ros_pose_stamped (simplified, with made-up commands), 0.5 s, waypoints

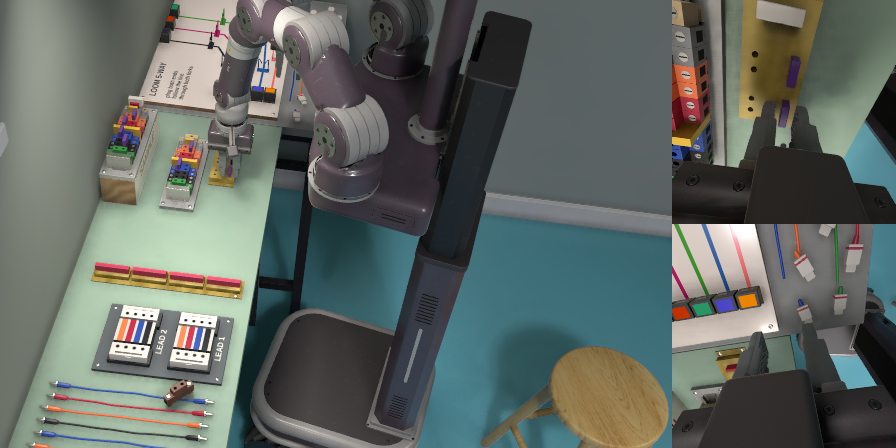R 329 -351 122, 0 0 -100, -98 -22 0, 37. L 367 -58 34, 0 0 -100, -98 -21 0, 19. Base. Camera -127 1296 1378, 12 -69 -72, -95 -28 11
right_pose: {position: {x: 0.3288, y: -0.3509, z: 0.1218}, orientation: {x: -0.781, y: 0.625, z: 0.000, w: 0.003}}
right_gripper: {position: 0.0372}
left_pose: {position: {x: 0.3673, y: -0.0584, z: 0.0343}, orientation: {x: -0.778, y: 0.628, z: 0.000, w: 0.001}}
left_gripper: {position: 0.0190}
base: {forward: 0.0000, left: 0.0000, turn_left: 0.000}

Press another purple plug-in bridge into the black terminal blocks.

right_pose: {position: {x: 0.3289, y: -0.3516, z: 0.1222}, orientation: {x: -0.780, y: 0.626, z: -0.001, w: 0.000}}
left_pose: {position: {x: 0.3673, y: -0.0584, z: 0.0323}, orientation: {x: -0.775, y: 0.632, z: -0.003, w: -0.001}}
left_gripper: {position: 0.0070}
base: {forward: 0.0002, left: -0.0001, turn_left: 0.000}
